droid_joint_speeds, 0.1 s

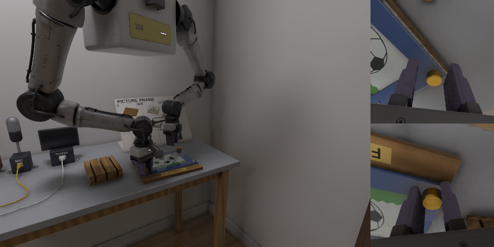R joints -35 9 -42 109 -17 -77 48, 64 -51 37, 0 0 -100, -7 -100 0, 24. L joints 1 49 -95 122 -3 -73 -73, 17 196 68, -1 -1 -100, -22 98 -1, 36. Torso joints 655. Base. Camera 567 -555 398, -51 82 -25, 85 53 0

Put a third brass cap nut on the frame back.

[0.01, 0.00, 0.00, 0.00, 0.00, 0.00, 0.00, 1.00, -0.74, -0.27, 0.37, -0.15, -0.50, -0.09, 1.51, 0.62, 0.000, 0.000, 0.000, 0.00]
